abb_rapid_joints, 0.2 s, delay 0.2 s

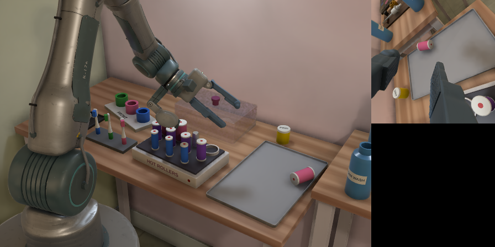R joints -16 25 121 -68 59 23, 523 -60 171, 24 -76 -61, -58 39 -71, 48. Torso joints 112. Base. Camera -367 -624 780, 68 53 -51, 60 -80 -2
MoveAbsJ [-16.4,24.6,121.0,-67.6,59.1,23.2], vmax, fine, tool0;
g_MoveTo 47.8;
Set_torso [112.2];
Set_base [0.0,0.0,0.0];

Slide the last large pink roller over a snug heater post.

MoveAbsJ [-8.4,24.8,117.7,-64.3,51.7,29.3], vmax, fine, tool0;
Set_base [0.0,0.1,0.0];
